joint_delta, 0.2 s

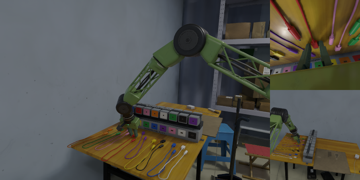R joints 0 57 82 -34 46 114, 1002 -103 5, 0 -41 -91, 100 1 0, 25. Torso joints 574. Base. Camera 457 751 472, 53 -83 -18, -84 -54 1

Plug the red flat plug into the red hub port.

R500502500499499501483 B500500500
